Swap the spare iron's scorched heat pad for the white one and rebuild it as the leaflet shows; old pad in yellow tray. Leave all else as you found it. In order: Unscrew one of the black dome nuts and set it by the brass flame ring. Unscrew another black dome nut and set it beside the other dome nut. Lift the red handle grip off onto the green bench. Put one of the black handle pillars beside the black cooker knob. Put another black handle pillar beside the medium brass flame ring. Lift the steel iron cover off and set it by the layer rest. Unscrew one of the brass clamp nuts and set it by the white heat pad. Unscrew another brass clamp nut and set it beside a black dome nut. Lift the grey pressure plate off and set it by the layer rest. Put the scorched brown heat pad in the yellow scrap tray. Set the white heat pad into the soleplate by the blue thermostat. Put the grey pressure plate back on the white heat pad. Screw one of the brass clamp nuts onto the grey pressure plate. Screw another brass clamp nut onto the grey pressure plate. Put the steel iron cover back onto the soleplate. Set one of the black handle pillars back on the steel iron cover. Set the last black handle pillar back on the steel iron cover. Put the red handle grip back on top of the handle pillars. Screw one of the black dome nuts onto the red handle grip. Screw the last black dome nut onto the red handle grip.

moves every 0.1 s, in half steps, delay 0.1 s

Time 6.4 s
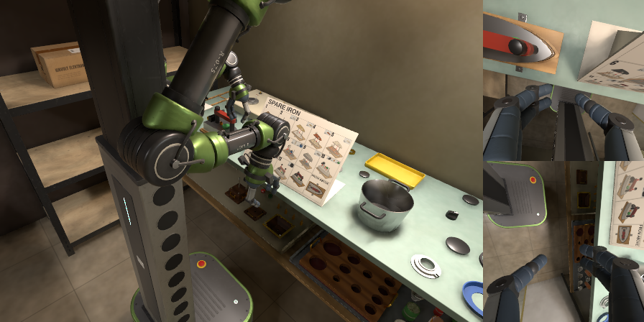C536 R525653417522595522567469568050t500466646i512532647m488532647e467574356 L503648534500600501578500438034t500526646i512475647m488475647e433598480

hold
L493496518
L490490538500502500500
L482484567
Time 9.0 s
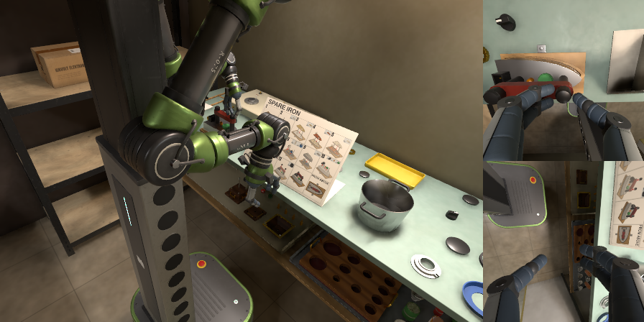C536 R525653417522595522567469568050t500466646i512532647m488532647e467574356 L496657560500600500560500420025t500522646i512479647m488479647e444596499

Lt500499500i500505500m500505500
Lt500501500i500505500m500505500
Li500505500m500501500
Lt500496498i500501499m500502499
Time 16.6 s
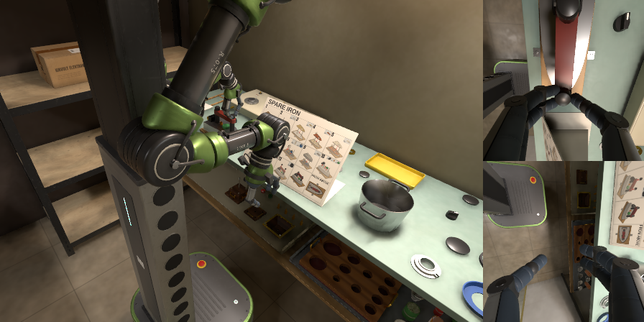C536 R525653417522595522567469568050t500466646i512532647m488532647e467574356 L496658560501600500575500566016t500518644i512486646m488485646e433598479

Lt500487495
L500498500i500512495
Lm500513494
hold
Lt500489496i500510496m500511495
Lt500495499i500504499m500505499
L500498498t500501500i500499500m500499500
L500498498500530502500t500502500i500498500m500498500
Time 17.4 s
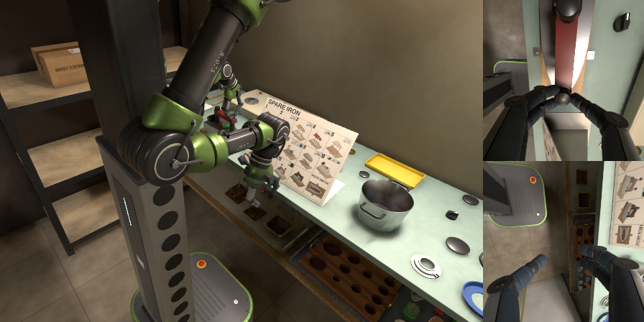C536 R525653417522595522567469568050t500466646i512532647m488532647e467574356 L496658560501600500575500566017t500518645i512485646m488484647e433598479

L500500496500570502500t500502500i500498500m500498500
L500500498500606500500
L500500498500626500500
L500498500500634498500
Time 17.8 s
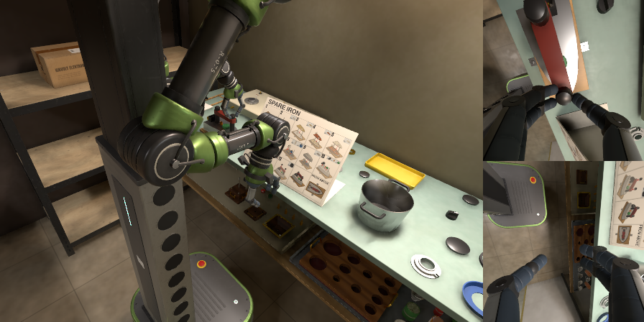C536 R525653417522595522567469568050t500466646i512532647m488532647e467574356 L496658560499600500598501520021t500521645i512483646m488483647e435598482

L500498498500638498500t500500499
L500498500498638498500
L500498500498638500500
L500498498498614500500t500498501i500505500m500505500
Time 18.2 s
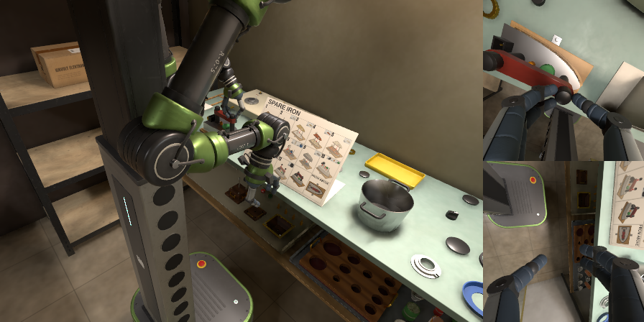C536 R525653417522595522567469568050t500466646i512532647m488532647e467574356 L496658560500600501581500441022t500521644i512483646m488483647e441597494

L500498498498568500500
Li500499500m500505500
Li500499500m500500499
L500500498500476500500t500496498i500505498m500504498
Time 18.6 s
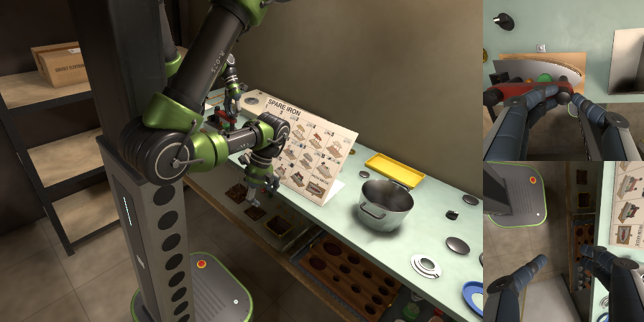C536 R525653417522595522567469568050t500466646i512532647m488532647e467574356 L496658560500600500560500420019t500520645i512483647m488485647e444596499

L500500498500430500500t500491497i500510497m500508497
L500500500500390500500t500494498i500509498m500507498
L500498500500370500500t500493498i500508498m500508498
L500498498500364500500t500492497i500508497m500508497
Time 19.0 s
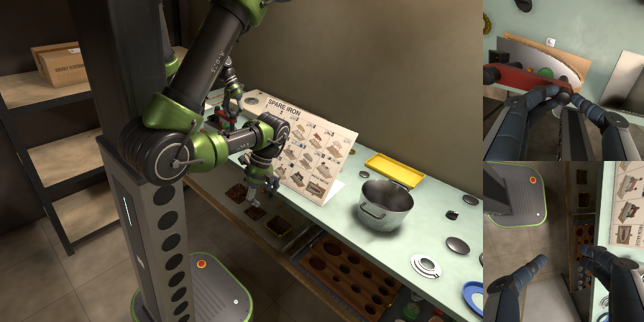C536 R525653417522595522567469568050t500466646i512532647m488532647e467574356 L496658560499600499592500461016t500519645i512485647m488486647e440598491

L500498498502364500500t500490497i500509497m500509497
L500498500502366500500t500489496
L500498500502370498500t500488495i500510496m500510496
L500498500502388498500t500493497i500506498m500506498
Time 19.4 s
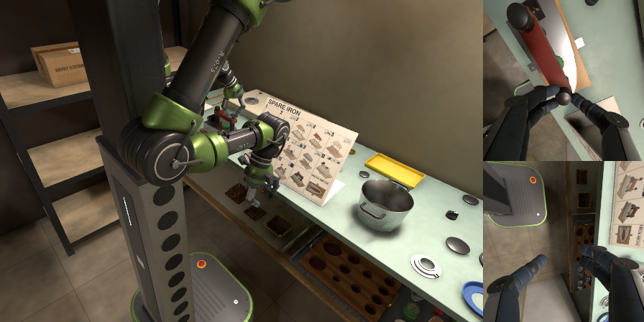C536 R525653417522595522567469568050t500466646i512532647m488532647e467574356 L496658560499600499595501531016t500519645i512486647m488487646e435598483

L500498500502428498500t500499500i500501500m500501500
L500498500502482498500t500501500i500499500m500499500
L500498500502542500500t500503500i500497500m500497500
L500500498500588500500
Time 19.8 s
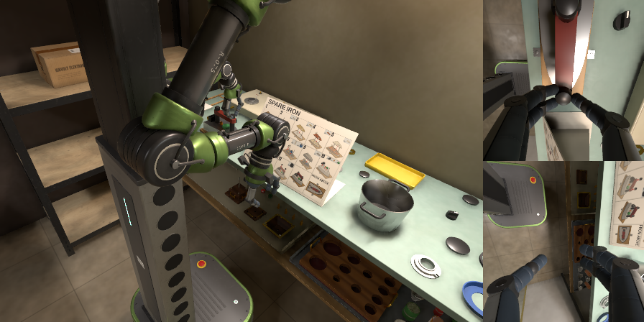C536 R525653417522595522566469568050t500466646i512532647m488532647e467574356 L496658560500600500581500559019t500521645i512484647m488485647e433598479

L500500500500618500500
L502500500500630500500
L500498500500636498500
L500498500500638498500
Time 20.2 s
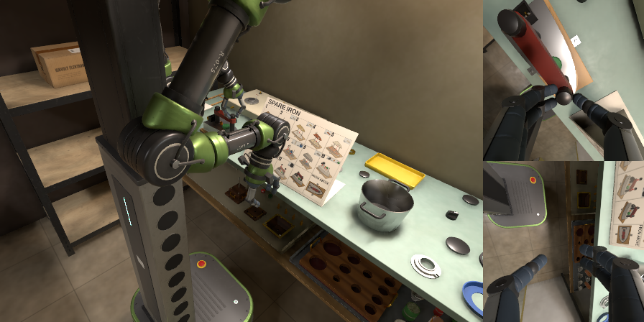C536 R525653417522595522567469568050t500466646i512532647m488532647e467574356 L496658560499600500600501500022t500522645i512482647m488483647e436598484

L500498500500638498500t500498500i500498500m500497500
L500498498498632500500t500498501i500505500m500504500
L500498498498592500500t500497501m500505500
Lt500497501
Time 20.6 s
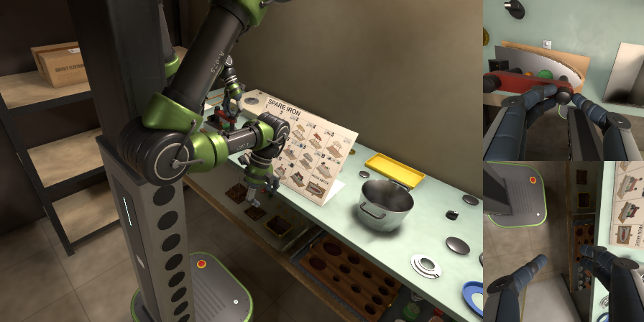C536 R525653417522595522567469568050t500466646i512532647m488532647e467574356 L496658560500600500569500427021t500521645i512482647m488484647e442597495

Lt500496500i500500499m500500499
L500500498500494500500t500498499i500504499m500503499
L500500498500454500500t500493497i500508497m500507497
L500500500500410500500t500488495i500513496m500512496
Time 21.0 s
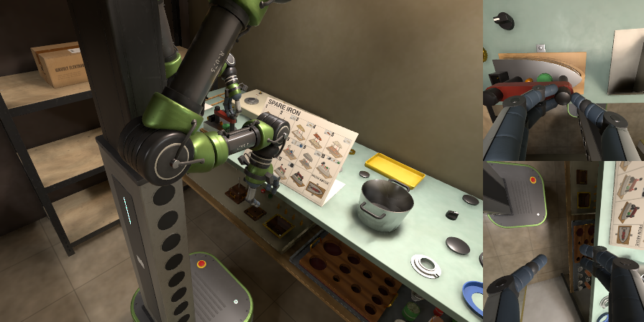C536 R525653417522595522567469568050t500466646i512532647m488532647e467574356 L496658560500600500566500425017t500519645i512484647m488485647e443597498

L500498500500378500500t500487494i500513495m500513495
L500498498500366500500t500487495
L500498500500364500500i500511496m500511496
L500498500502364500500
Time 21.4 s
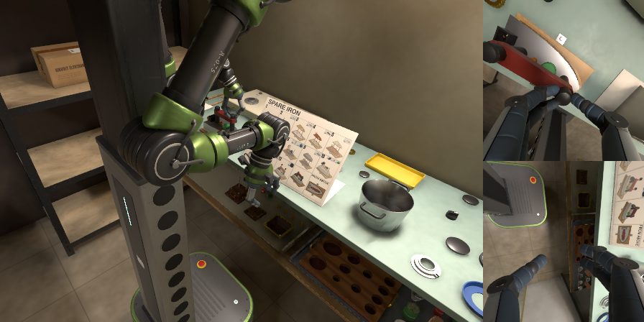C536 R525653417522595522567469568050t500466646i512532647m488532647e467574356 L496658560499600499600501491015t500518645i512486647m488487646e438598487

L500498500502368498500
L500496500502374498500t500489496i500509497m500509497
L500496500502408498500t500495499i500504499m500504499
Lt500501500i500499500m500499500
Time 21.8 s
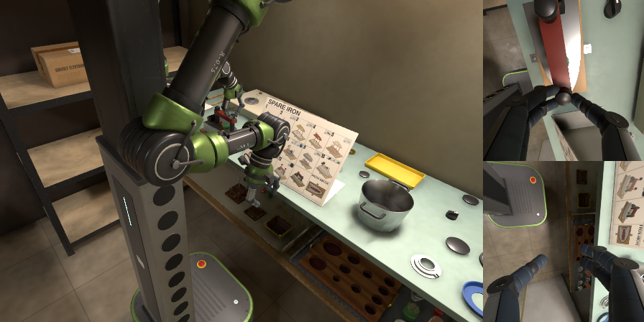C536 R525653417522595522567469568050t500466646i512532647m488532647e467574356 L496658560500600499580501560015t500519645i512485647m488487647e433598479

L500498500502514500500t500502500i500498500m500498500
L500498500500566500500t500503500i500497500m500497500
L500500500500606500500
L500500500500626498500
